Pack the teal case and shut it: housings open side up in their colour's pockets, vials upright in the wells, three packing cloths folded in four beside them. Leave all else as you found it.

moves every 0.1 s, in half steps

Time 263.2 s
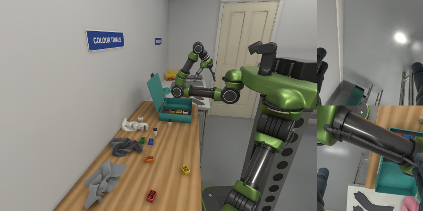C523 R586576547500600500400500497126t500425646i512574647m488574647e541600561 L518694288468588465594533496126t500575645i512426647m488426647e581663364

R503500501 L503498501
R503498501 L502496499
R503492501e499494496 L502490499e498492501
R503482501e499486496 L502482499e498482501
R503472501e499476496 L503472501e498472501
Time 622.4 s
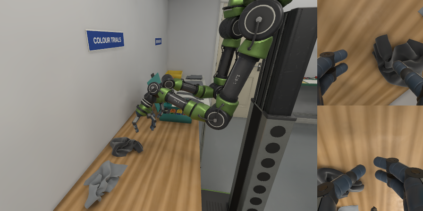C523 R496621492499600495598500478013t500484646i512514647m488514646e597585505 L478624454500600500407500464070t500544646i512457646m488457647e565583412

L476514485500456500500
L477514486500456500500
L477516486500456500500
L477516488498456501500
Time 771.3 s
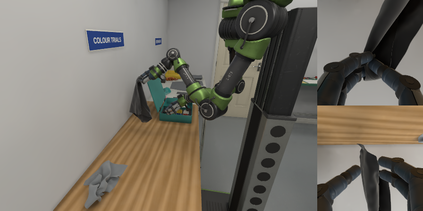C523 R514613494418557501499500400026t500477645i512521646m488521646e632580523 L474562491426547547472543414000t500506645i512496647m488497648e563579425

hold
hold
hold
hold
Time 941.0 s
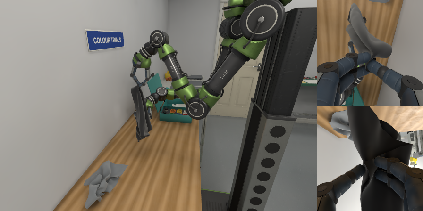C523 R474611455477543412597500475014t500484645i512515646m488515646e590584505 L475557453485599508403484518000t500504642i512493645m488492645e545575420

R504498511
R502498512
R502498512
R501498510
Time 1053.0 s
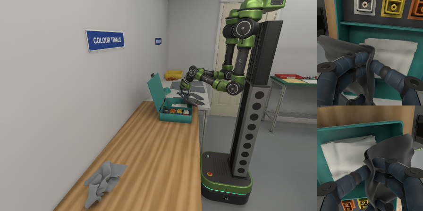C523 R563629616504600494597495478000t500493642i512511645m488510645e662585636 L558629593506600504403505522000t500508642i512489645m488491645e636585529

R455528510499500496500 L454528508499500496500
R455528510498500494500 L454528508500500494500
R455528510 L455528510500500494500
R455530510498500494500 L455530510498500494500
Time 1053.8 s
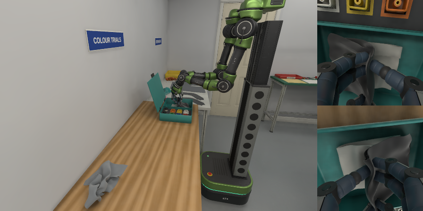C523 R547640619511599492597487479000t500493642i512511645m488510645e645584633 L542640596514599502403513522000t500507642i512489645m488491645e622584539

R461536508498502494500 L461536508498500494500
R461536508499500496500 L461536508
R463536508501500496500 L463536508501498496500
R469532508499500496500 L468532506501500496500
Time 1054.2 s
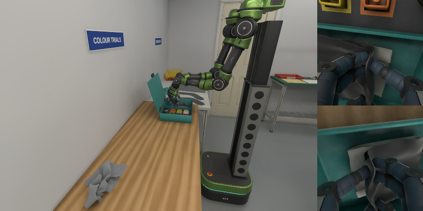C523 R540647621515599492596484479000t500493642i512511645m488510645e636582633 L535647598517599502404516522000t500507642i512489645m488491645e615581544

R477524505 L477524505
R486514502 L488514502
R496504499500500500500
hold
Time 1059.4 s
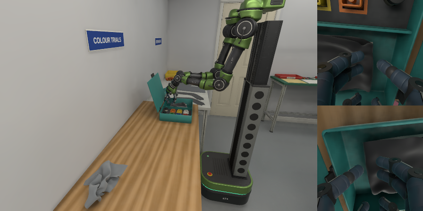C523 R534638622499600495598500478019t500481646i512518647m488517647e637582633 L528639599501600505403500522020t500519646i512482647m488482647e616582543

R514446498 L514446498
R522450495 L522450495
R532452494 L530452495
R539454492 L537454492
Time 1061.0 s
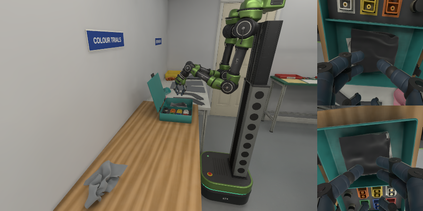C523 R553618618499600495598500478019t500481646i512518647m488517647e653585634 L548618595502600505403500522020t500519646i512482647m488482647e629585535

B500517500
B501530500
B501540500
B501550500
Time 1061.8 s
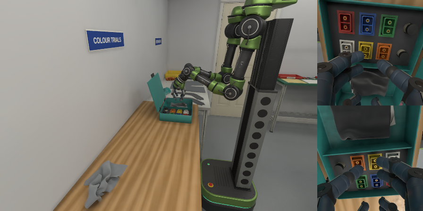C523 R545618583499600495598500478019t500481646i512518647m488517647e644585599 L539618560502600505403500522020t500519646i512482647m488482647e620585500

B501560500
B501555500
B501547500
B501537500
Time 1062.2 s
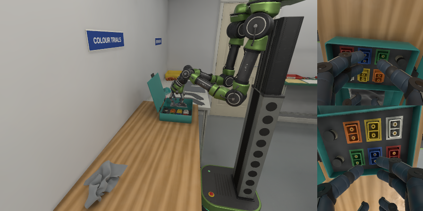C523 R539618559499600495598500478019t500481646i512518647m488517647e639585576 L534618537502600506403500522020t500519646i512482647m488482647e615585477

B501526500
B501514500
B501506500
B502508500
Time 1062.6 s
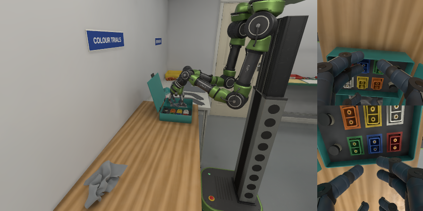C523 R537618553499600495598500478019t500481646i512518647m488517647e637585569 L532618530502600505403500522020t500519646i512482647m488482647e613585470

B504516500
B506526500
B508535500
B510544500
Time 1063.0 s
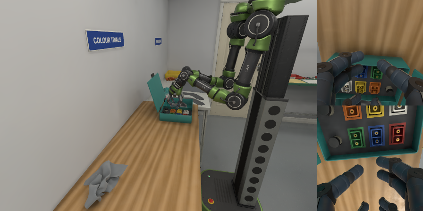C523 R533618545499600494598500478019t500481646i512518647m488517647e632585560 L528618522501600505403500522020t500519646i512482647m488482647e608585461

B512550500
B513556500
B514560501
B515564501
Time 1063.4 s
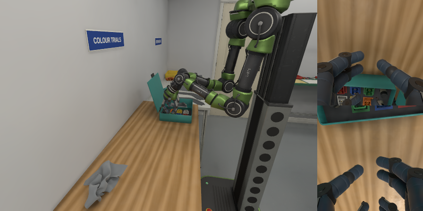C523 R523618523499600495598500478019t500481646i512518647m488517647e622585539 L517618500502600505403500522020t500519646i512482647m488482647e598585440

B515566501
B516568500
B516568500
B516568500
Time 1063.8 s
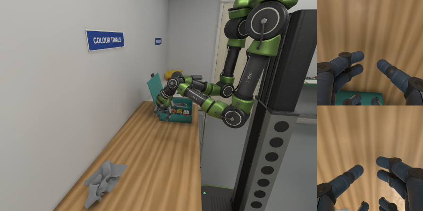C523 R510618496499600495598500478019t500481646i512518647m488517647e609585513 L505618474501600505402500522020t500519646i512482647m488482647e586585414

B515565501
B514562501
B513557501
B512552500
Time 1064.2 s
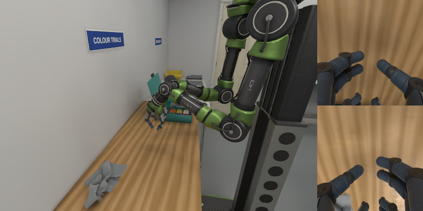C523 R498618471499600495598500478019t500481646i512518647m488517647e598585488 L493618449502600505402500522020t500519646i512482647m488482647e574585389

B511545500
B509538500
B507530500
B505521500
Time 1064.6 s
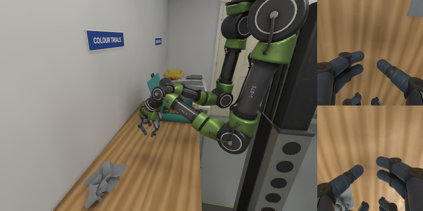C523 R491618456499600495598500478019t500481646i512518647m488517647e591585473 L486618433502600506402500522020t500519646i512482647m488482647e567585374

B503512500
hold
hold
hold
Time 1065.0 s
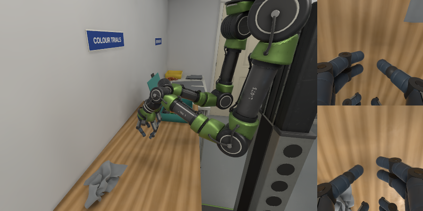C523 R490618454499600495598500478019t500481646i512518647m488517647e589585470 L485618431502600505402500522020t500519646i512482647m488482647e566585371

hold
hold
hold
hold
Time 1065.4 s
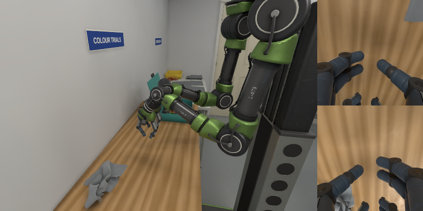C523 R490618454499600495598500478019t500481646i512518647m488517647e589585470 L485618431502600505402500522020t500519646i512482647m488482647e566585371

hold
hold
hold
hold
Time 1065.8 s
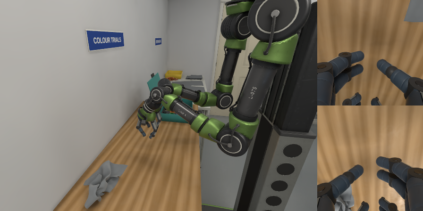C523 R490618454499600495598500478019t500481646i512518647m488517647e589585470 L485618431501600505402500522020t500519646i512482647m488482647e566585371

hold
hold
hold
R496500493t500499500i500501500m500502500 L496500482500496500500t500501500i500499500m500499500
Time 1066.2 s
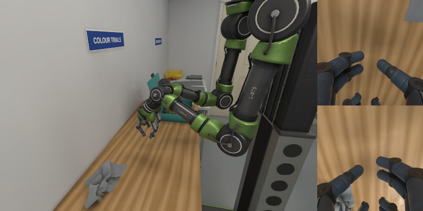C523 R490618454499600495598500478019t500481646i512518647m488517647e589585470 L485618431502600505402500522020t500519646i512482647m488482647e566585371

R489500485t500490500i500510500m500510500 L489500466501492502500t500509500i500490500m500490500
R477502474503498501500t500487500i500513500m500513500 L479502440499484503500t500512500i500487500m500487500
R469504464503496501500t500489500 L473504421499480504500
R464508459503496501500 L467506410499476504500
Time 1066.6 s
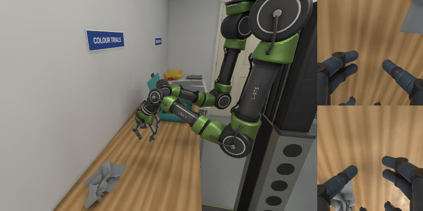C523 R486619450499600496598500479041t500470646i512528647m488528647e586584469 L481619423500600505401499515040t500529646i512472647m488472647e567585369

R461510458503496501500 L466506408499476504500
R459512458503496501500 L468508412497476503500
R460514460503496503500 L467508416497476503500
R460514460 L466510420497476505500
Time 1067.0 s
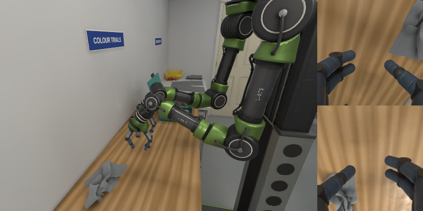C523 R480621444499600497598501481045t500468646i512531647m488530647e578583466 L476620409498600505400498502045t500531646i512469647m488469647e569585367

R461516462501496504500 L466510420497476505500
R461516462501496502500 L467510422497474505500
R461516462503496501500 L466510427497474505500
R459518463 L465512431497474505500
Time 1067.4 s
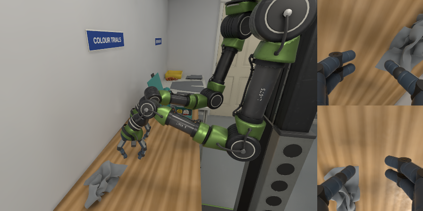C523 R472624437497600498599502484045t500468646i512531647m488531647e571581463 L469622394494600503401495485045t500531646i512469647m488469647e569585366

R459520463503498501500 L466512433499472503500
R459522463500496500500 L467512435501470502500
R457524465 L467514437500466500500
R457526465500498500500 L466516439500466500500
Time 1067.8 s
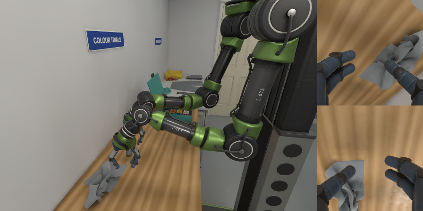C523 R464628430498600499599502486045t500468646i512531647m488531647e564578459 L462625382493600502405494468045t500531646i512469647m488469647e566585366

R457530465502498499500 L467516443500464500500
R456532466 L466518446500466500500
R456534466499498498500 L467520448500464500500
R456536468499498498500 L467520450500466500500
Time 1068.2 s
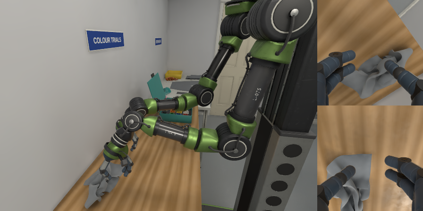C523 R456634424499600500599501487045t500468646i512531647m488531647e555573454 L456628373493600501414495449045t500531646i512469647m488469647e560584367

R456536468499498498500 L468520453501466502500
R462532474 L473516462501470502500
R472524479500498500500 L481512473501478502500
R486514490 L491506484500486500500
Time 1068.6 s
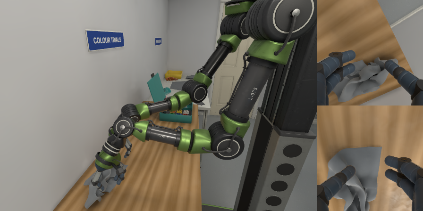C523 R449640419500600500599500488045t500468646i512531647m488531647e545566450 L451632365493600501425495435045t500531646i512469647m488469647e554583366

L498502492
L500498500
hold
hold
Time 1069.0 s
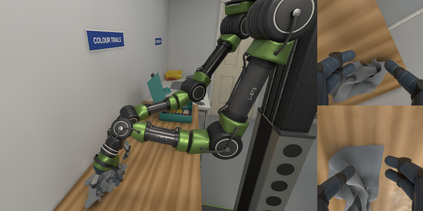C523 R448641419500600500599500488045t500468646i512531647m488531647e544565449 L450632364493600501426495432045t500531646i512469647m488469647e553583366

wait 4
R503498503
hold
hold
hold
L503500501
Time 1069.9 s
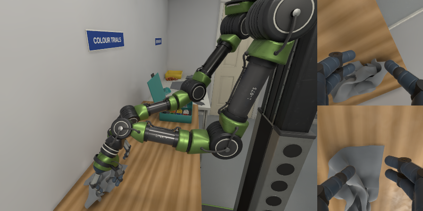C523 R448641419500600500599500488045t500468646i512531647m488531647e544565449 L450632364493600501426495433045t500531646i512469647m488469647e553583366

R503508501e496508499 L503508501e496510501
R503524501e496524499 L503526501e496526501
R503542501e496540499 L503542501e496542501
R503548501e496548499 L503550501e496550501
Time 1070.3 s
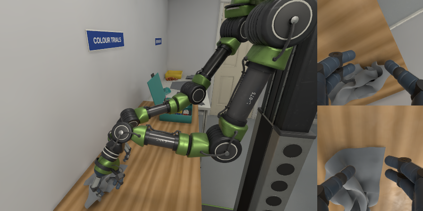C523 R448646419500600500599500488045t500468646i512531647m488531647e544569449 L450637364493600501426495433045t500531646i512469647m488469647e553586366

R501544502e498546501 L503544501e496548501
R503528501e498532501 L503528501e496534501
hold
hold
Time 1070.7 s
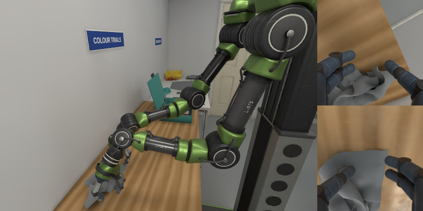C523 R448651419500600500599500488045t500468646i512531647m488531647e544575449 L450642364493600501426495433045t500531646i512469647m488469647e553593366

hold
hold
hold
R499502503500504500500
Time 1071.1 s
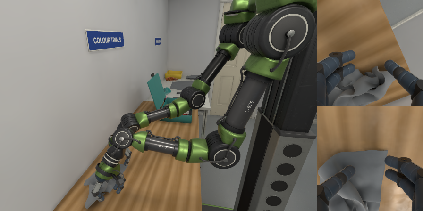C523 R448651419500600500599500488045t500468646i512531647m488531647e544575449 L450642364493600501426495433045t500531646i512469647m488469647e553593366

R497506503500510500500
R493512504500518500500
R493516504500522500500
R493522504501518502500
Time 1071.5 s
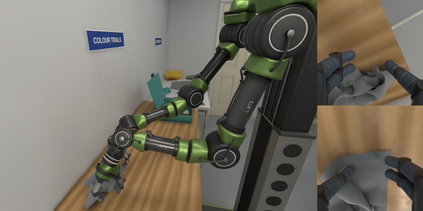C523 R447653419500600500598500478045t500468646i512531647m488531647e541573448 L450642364493600501426495433045t500531646i512469647m488469647e553593366

R499528504501512502500
R501520502
hold
R503500501498500501500
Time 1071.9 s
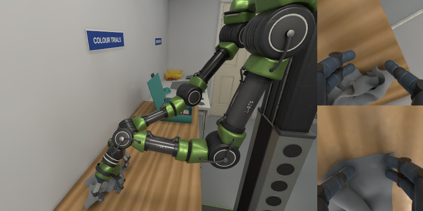C523 R446657419500600500597500475045t500468646i512531647m488531647e538570447 L450642364493600501426495433045t500531646i512469647m488469647e553593366

hold
hold
hold
R503502501
R503506501
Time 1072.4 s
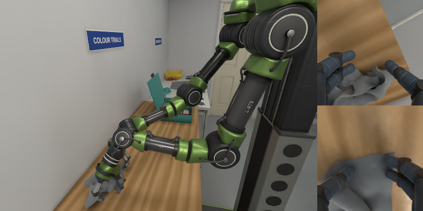C523 R446657419500600500597500475045t500468646i512531647m488531647e538570447 L450642364493600501426495433045t500531646i512469647m488469647e553593366

R503506501
hold
hold
hold
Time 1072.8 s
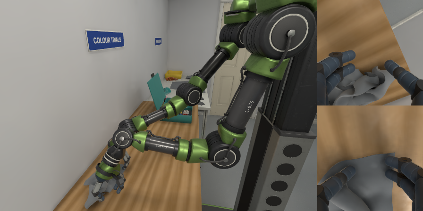C523 R446657419500600500597500475045t500469646i512531647m488531647e538570447 L450642364493600501426495433045t500531646i512469647m488469647e553593366

Rt500509500i500492500m500492500
Rt500512500i500488500m500488500
Ri500488500m500488500
Rt500503499i500498499m500498499
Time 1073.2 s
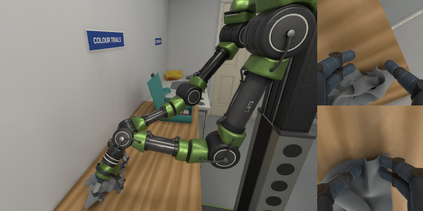C523 R446657419500600500597500475025t500479646i512521647m488521647e538569447 L450642364493600501426495433045t500531646i512469647m488469647e553593366

Rt500507498i500495499m500495499
Rt500509497i500494498m500494498
Ri500494499
Rt500505499
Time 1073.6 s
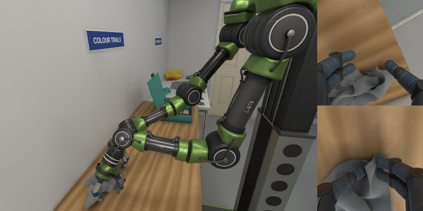C523 R446658419500600500597500475012t500487643i512516645m488516645e538570447 L450642364493600501426495433045t500531646i512469647m488469647e553593366

Rt500502500i500497500m500497500
hold
Rt500500501i500500501m500499501
Rt500499501m500500501
Rt500500501i500500501
Rt500507498i500494499m500494499
Rt500514494i500489496m500488496
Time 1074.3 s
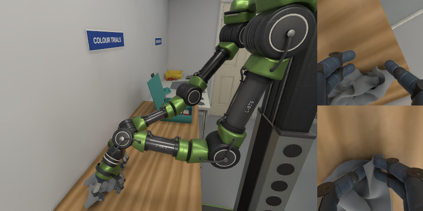C523 R446657419500600500597500475008t500489644i512513645m488513645e538570447 L450642364493600501426495433045t500531646i512469647m488469647e553593366

Rt500516492i500486495m500486495
Rt500513493m500488495
Rt500512494i500489496m500490496
hold
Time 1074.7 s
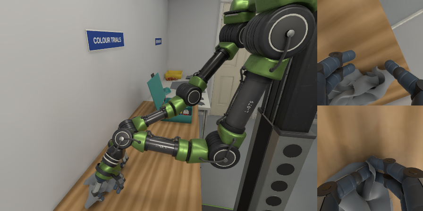C523 R446658419500600500597500475000t500494641i512508644m488507644e538570447 L450642364493600501426495433045t500531646i512469647m488469647e553593366

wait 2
R503492501m500490496e493486498 L503490501e496492501
R503476501e493472498 L503476501e496478501
R503458501e495456497 L503458501e496460501
R503446501t500512494i500490496e496446499 L503448501e496450501
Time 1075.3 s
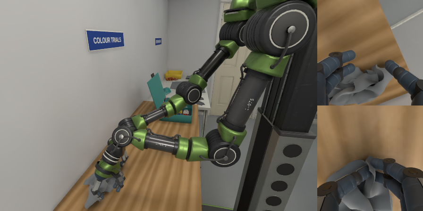C523 R446655419500600500597500475000t500495641i512508644m488507644e538567447 L450639364493600501426495433045t500531646i512469647m488469647e553590366

R505450503e496444499 L503450501e496448501
R505462503e493456498 L503462501e496460501
Re493474498
hold
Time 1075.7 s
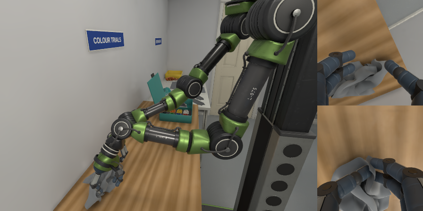C523 R447648419500600500597500475000t500495641i512508644m488507644e538559446 L450632364493600501426495433045t500531646i512469647m488469647e553583366

hold
hold
R503496501
hold
hold
